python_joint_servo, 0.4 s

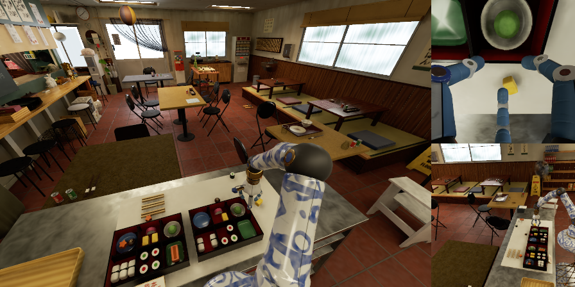R joints 49 40 29 103 -27 43 24, 478 -214 892, 1 -1 -100, 87 -50 1, 58, tips 0 -37 146, 32 18 146, -32 18 147. Torso joints 553. Base. Camera 24 122 1598, 79 -27 -55, -32 -95 0
arm.servo_j([0.858, 0.690, 0.508, 1.801, -0.467, 0.759, 0.417])
arm.gripper.move(0.058)
arm.move_thumb(0.000, -0.037, 0.146)
arm.move_index(0.032, 0.018, 0.146)
arm.move_middle(-0.032, 0.018, 0.147)
torso.move(0.553)
base.move(0.000, 0.000, 0.000)

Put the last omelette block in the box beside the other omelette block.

arm.servo_j([0.883, 0.837, 0.477, 1.582, -0.476, 0.833, 0.292])
arm.gripper.move(0.059)
arm.move_thumb(0.000, -0.037, 0.147)
arm.move_index(0.032, 0.018, 0.147)
arm.move_middle(-0.033, 0.018, 0.147)
